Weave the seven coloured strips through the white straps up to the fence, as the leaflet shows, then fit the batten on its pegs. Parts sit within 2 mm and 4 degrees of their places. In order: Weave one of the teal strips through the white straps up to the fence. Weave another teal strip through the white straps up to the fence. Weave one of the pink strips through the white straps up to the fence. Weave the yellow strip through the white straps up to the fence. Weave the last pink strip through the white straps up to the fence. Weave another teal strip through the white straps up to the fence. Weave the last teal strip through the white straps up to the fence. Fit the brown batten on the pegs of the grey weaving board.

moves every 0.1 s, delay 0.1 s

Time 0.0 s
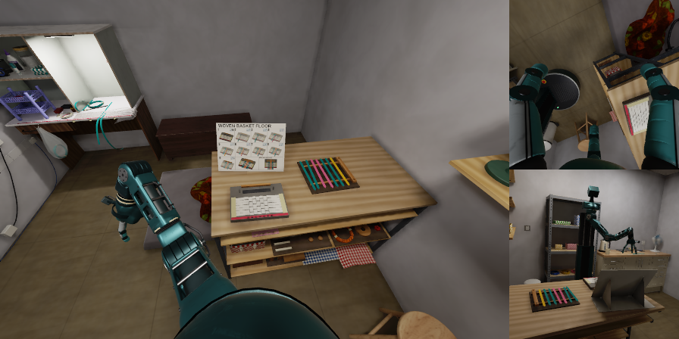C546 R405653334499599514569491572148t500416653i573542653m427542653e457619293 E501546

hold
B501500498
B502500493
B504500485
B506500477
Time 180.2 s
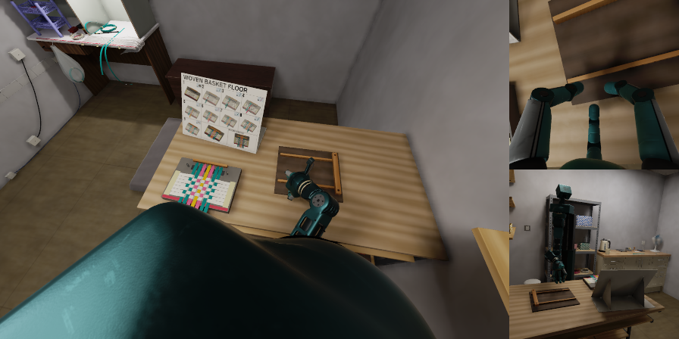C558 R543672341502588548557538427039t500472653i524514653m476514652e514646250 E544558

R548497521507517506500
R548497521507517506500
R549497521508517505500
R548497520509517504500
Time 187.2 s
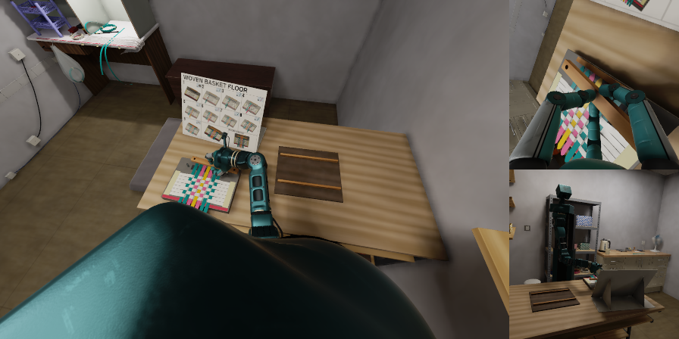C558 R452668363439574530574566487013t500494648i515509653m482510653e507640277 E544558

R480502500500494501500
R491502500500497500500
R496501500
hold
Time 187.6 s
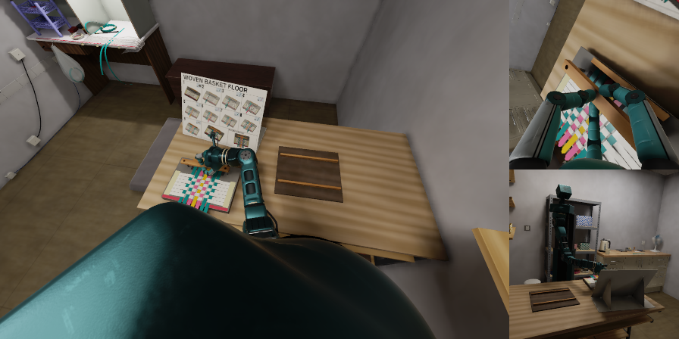C558 R444669363437574525575566493013t500494648i515509653m482510653e503637282 E544558

R500500500
hold
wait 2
R502504501500500501500
R503508503499501501500
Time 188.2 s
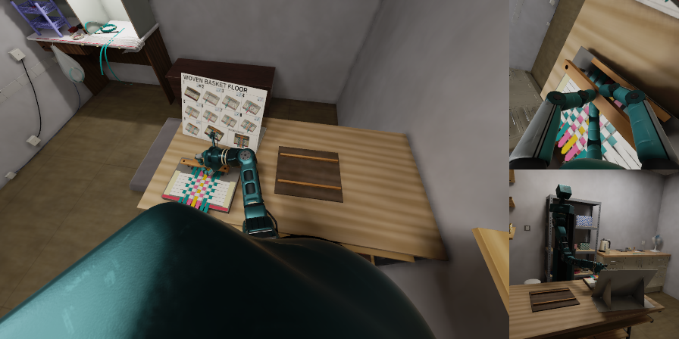C558 R444669363437573525574566493013t500494648i515509653m482510653e503637282 E544558

R503509503499501501500
R501507501
R500506500
R500505500
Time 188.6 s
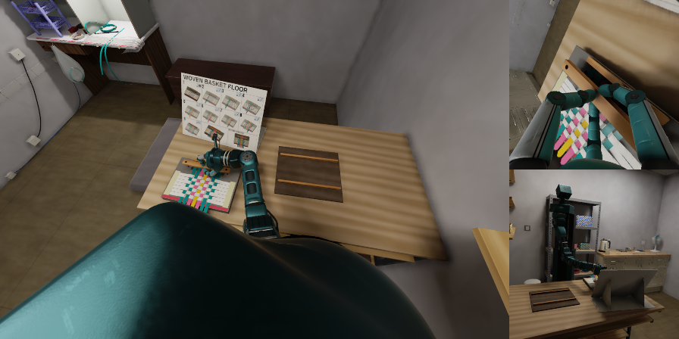C558 R444673363436573524574567492013t500494648i515509653m482510653e504637283 E544558

R500503500
hold
hold
R500503500
R500507500
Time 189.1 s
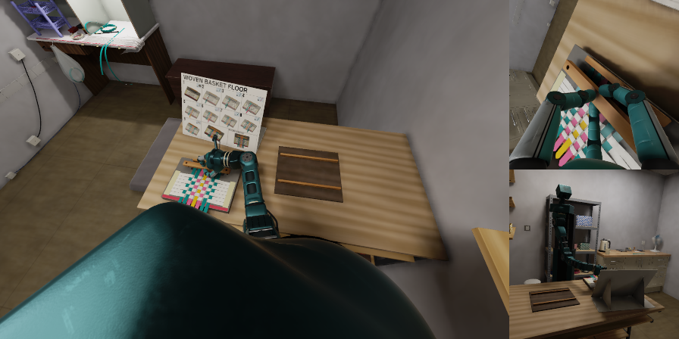C558 R444674364436573524574567492013t500494648i515509653m482510653e504636283 E544558

R500508500499500500500
R500506500
R500503500
hold
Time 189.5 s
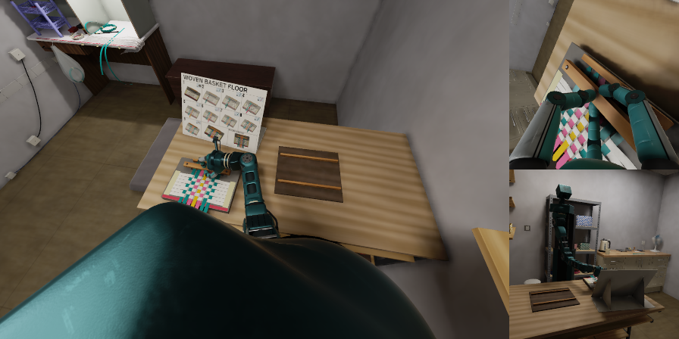C558 R444677364436573524574567491013t500494648i515509653m482510653e503636284 E544558

hold
R500500500i486492492
Rt500495502i491495495m510494495
Rt500487504i500500498m502499498
Rt500482504i506504500m496502500
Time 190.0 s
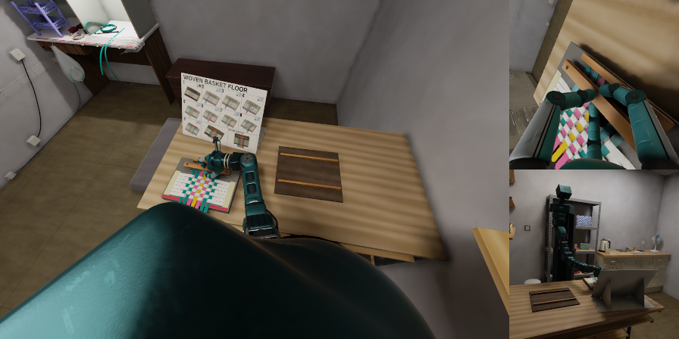C558 R444677364436573524574567491015t500491649i516509652m482510653e503636284 E544558

Rt500486503i507504500m496502500
Ri506504500m496502500
Ri503502500m496502500
Rt500499500
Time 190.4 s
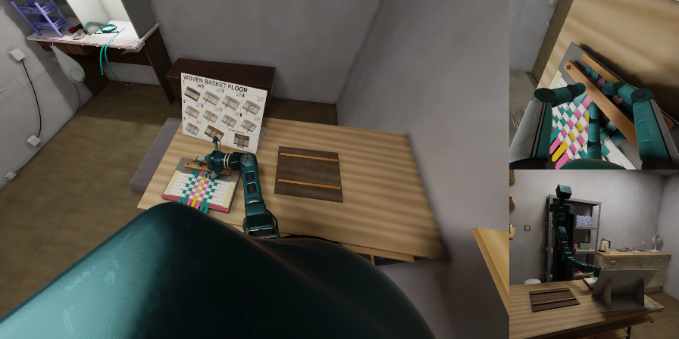C558 R444677364436573524574567491033t500475653i522512652m478513652e503636284 E544558

R501500500i502501501
R503492499m498501501
R506482496t500496500i505503501m495503501
R512471490t500494500i506503500m495503500
R517464484t500497500i502501500m499501500
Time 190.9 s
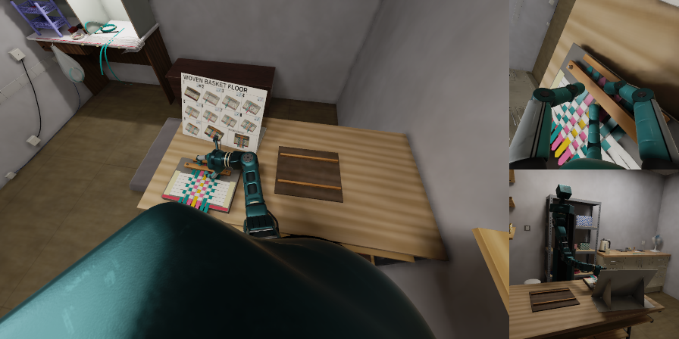C558 R446674363436573524574567491038t500473653i524514652m476514652e504637282 E544558

R521461479t500494500i504503500m496502500
R521463478t500497500i502501500m498501500
R516471483t500492500i507504500m493504500
R510481489t500491500i508505500m492505500
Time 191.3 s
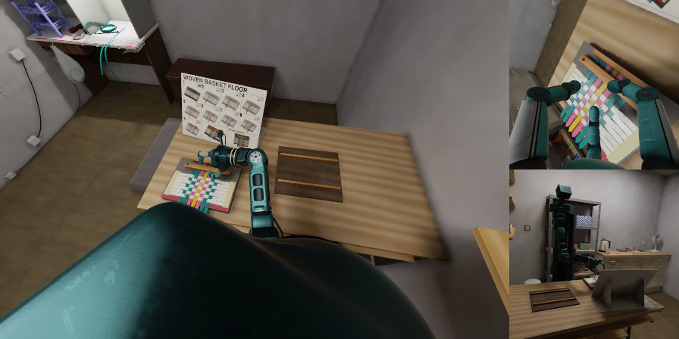C558 R454658355436573524574567491049t500467653i529516653m471517653e507641275 E544558

R505490495
R503495498
hold
hold
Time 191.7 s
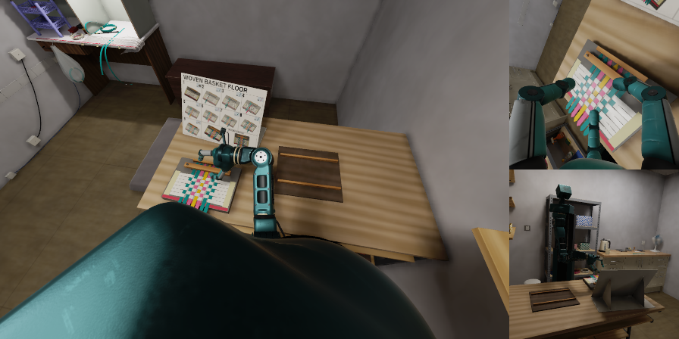C558 R457652352436573524574567491067t500458653i536521653m464521653e508641274 E544558

hold
hold
hold
hold
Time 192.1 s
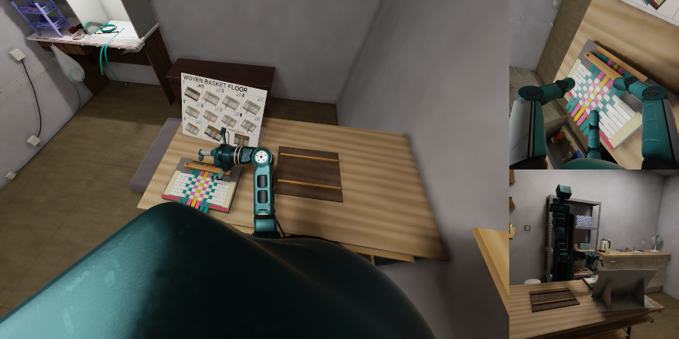C558 R457652352436573524574567491068t500458653i537521653m463521653e508641274 E544558

hold
hold
hold
hold
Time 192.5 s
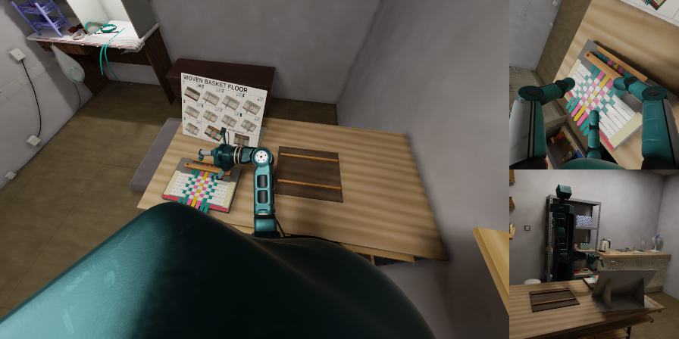C558 R457652352436573524574567491068t500458653i537521653m463521653e508641274 E544558

done
